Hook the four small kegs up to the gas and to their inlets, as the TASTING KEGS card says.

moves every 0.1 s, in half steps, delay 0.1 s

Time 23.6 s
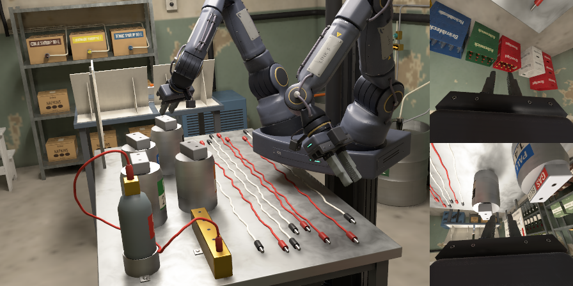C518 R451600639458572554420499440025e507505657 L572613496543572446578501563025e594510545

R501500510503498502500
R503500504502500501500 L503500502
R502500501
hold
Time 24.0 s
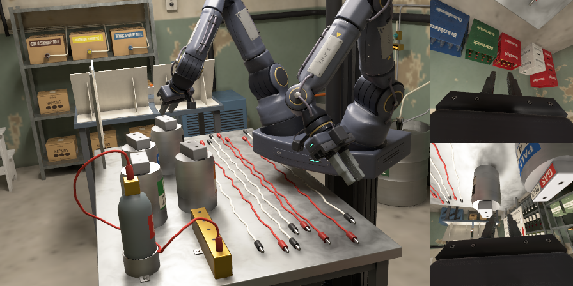C518 R451600641456571556421500438025e507505657 L573612496544571445578500562025e594510546

hold
hold
L502500501
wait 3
B499500496
B495499485
B489499469
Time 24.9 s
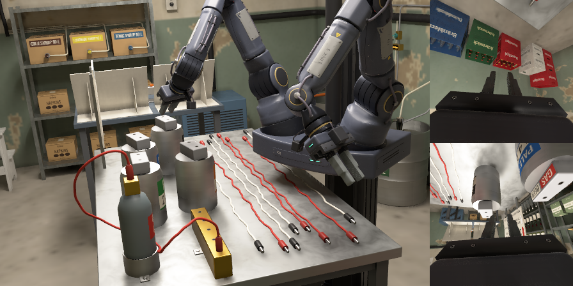C518 R451600641457571556421500439025e507505658 L572613496544571445579500562025e594510546

B484498452
B480498440
B477498432
L502500501 B476498428
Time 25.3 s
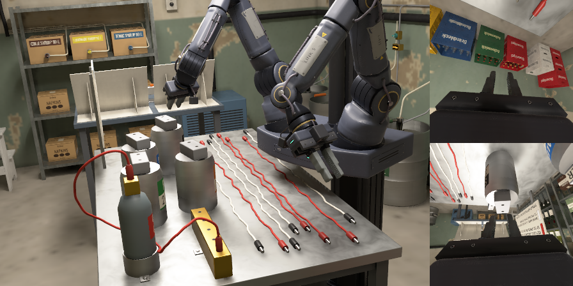C518 R457600663464571561414500449025e515505672 L560612503536571440586500552025e587510550

B477498430
B478498435
B481498445
B486498459
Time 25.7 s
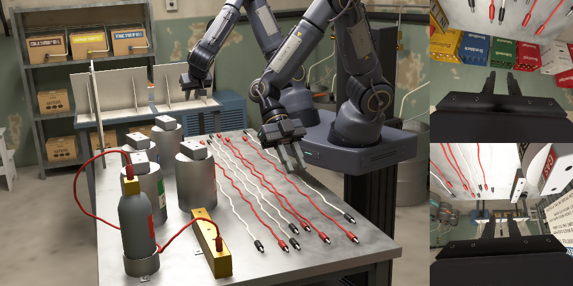C518 R473600696477571567406500467025e531505694 L541613519524571434594500533025e577510560

B492499474
hold
hold
hold
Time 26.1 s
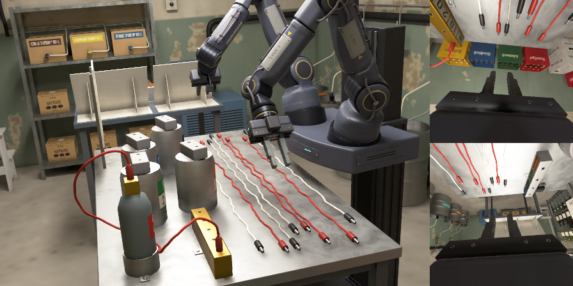C518 R481600709483571568403500475025e538505701 L534612527518571432597500525025e573510564

hold
hold
hold
hold
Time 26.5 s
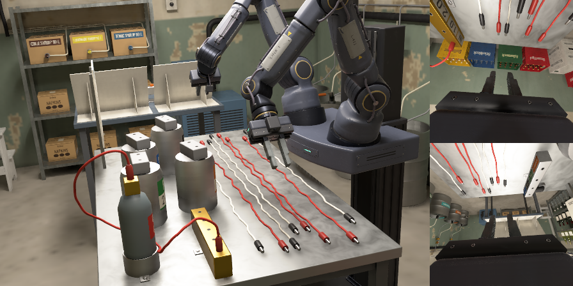C518 R481600708483571568403500475025e538505701 L535613526518571432597500525025e574510564

R502510505 L499508502
R502522513 L498518503
R501544523 L494536506
R500562532 L491550509
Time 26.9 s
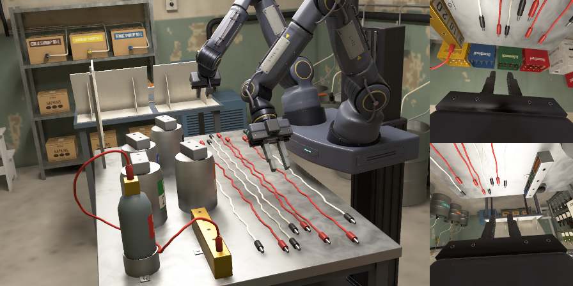C518 R480603710483571568403500475025e537506701 L534615527518571432597500526025e572511564

R498580540 L490566510
R498588545 L487572511
R499590547 L488572509
R500592546 L492570507
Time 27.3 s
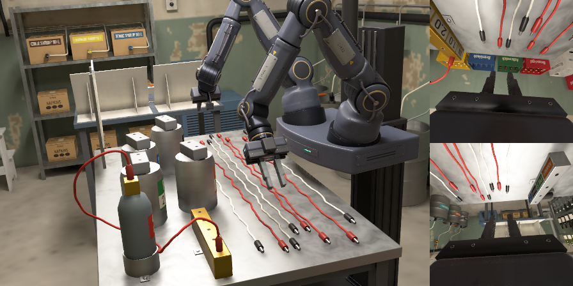C518 R480621718483571569403500475025e527511698 L531629529518571432597499526025e560518564

R499588543 L497566501
R498582536 L498558495
R498578529 L501556489
R498572524 L505552487
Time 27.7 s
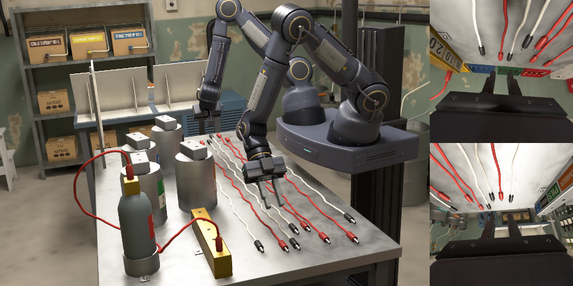C518 R479639727483571569403501475025e512521696 L530643529518571432597500526025e549528565

R498564520 L508548486
R498554515 L507542488
R499536511 L505528491
R501524507 L503518495
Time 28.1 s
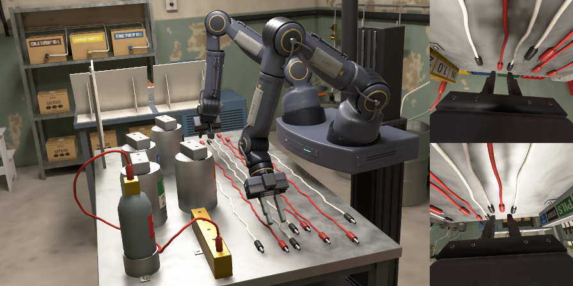C518 R478652731483571568403500475025e502533695 L531653526518571432597499526025e544536564

hold
R502502501
hold
hold
R498504508500500500497 L501506489499502502497
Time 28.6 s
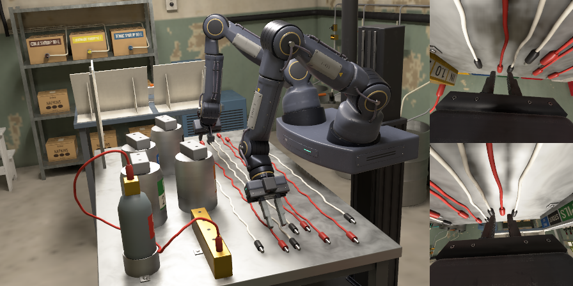C518 R478655732483571568403500475025e500536695 L531654526518571432597500526025e542537563

R493510517500500500507 L502512476497502501507
R491518525 L505518471
R493520526 L507520472
R494522527 L509522471
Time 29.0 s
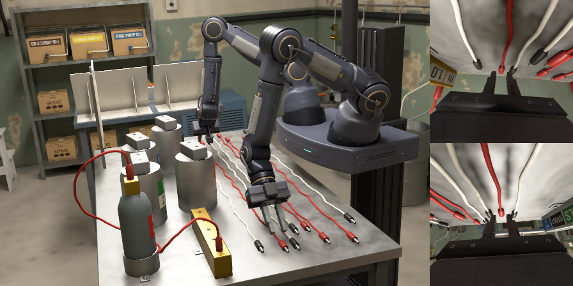C518 R476657735483571568403500475022e499538697 L531657521518570431597500525022e541540562

R495520525 L508520473
R497516521 L507518479
R498512515 L507514483
R500506509 L505508491
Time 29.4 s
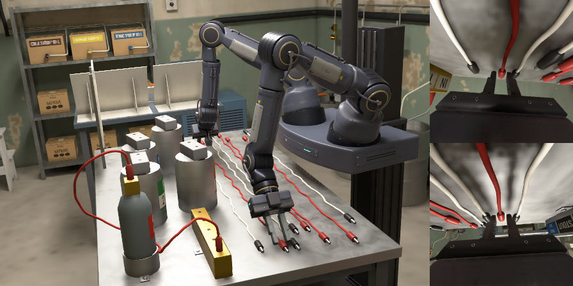C518 R475662740483571568403500475022e497542699 L532662516518570431597500525022e540544559

R501504503 L502504497
L501502498
hold
hold
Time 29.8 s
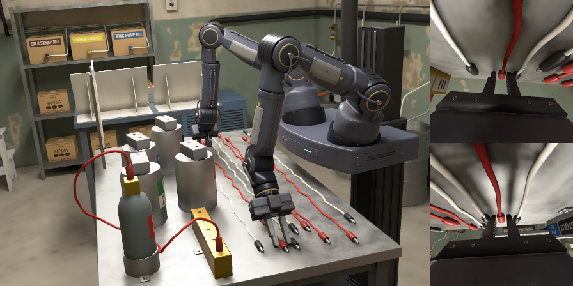C518 R475663741483571568403500475022e496543699 L532663515517570431597500525022e540545559

R502498501499500502478 L503498499502500501478
hold
R503498499 L503500499500500500500
L502500501
hold
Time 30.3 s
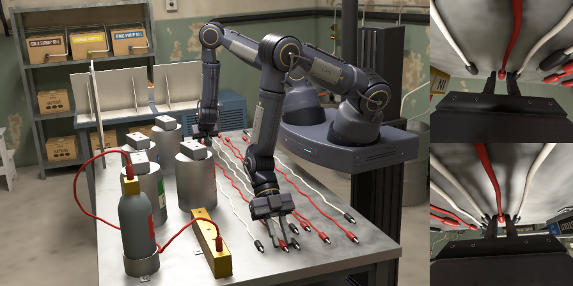C518 R475663741482571568403500475016e496543700 L533663515517571432597500525022e540545558

hold
hold
hold
hold
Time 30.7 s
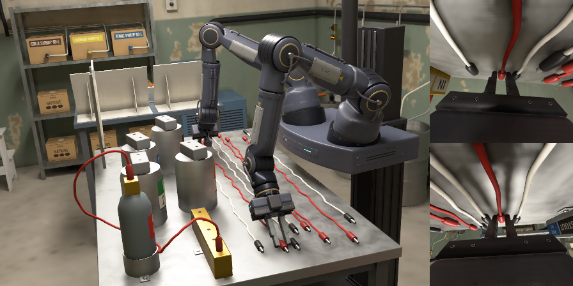C518 R475663741482571568403500475015e496543700 L532663515517571431597500525016e540545558

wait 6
R503498499
hold
hold
R503488495 L501488503501498503500
R505474491497502501500 L500476509503496504500
R507452483494504503500 L497456517507494508500
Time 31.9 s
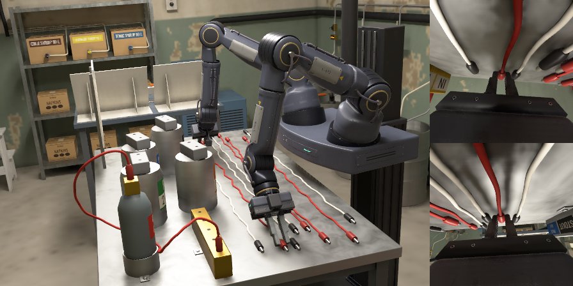C518 R475661740482571568403500475015e496543699 L532661515517571432597501526015e540544558

R507432474490506506500 L496442523510490515500
R510414466484510507500 L494432527514486519500
R509408464480514507500 L495434525516482520500
R506406460477516508500 L494438522517480523500
